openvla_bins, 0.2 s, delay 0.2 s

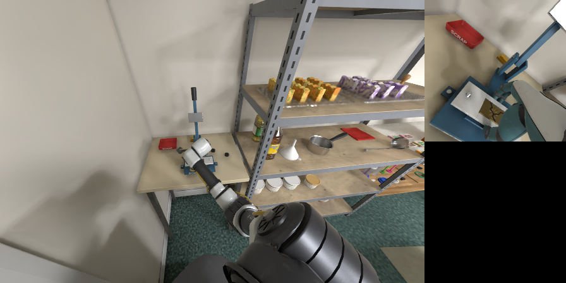R -77 115 839, -1 78 62, -13 -62 78, 50, tips 15 15 124, 24 80 125, 7 80 125, -10 41 57, -21 41 52. Base. Head -44 38. Camera 658, 1 -78 -63

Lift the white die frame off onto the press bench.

128 118 120 128 128 128 95 128 128 128 128 128 128 128 128 128 128 129 127 128 128 128 128 128 128 128 128
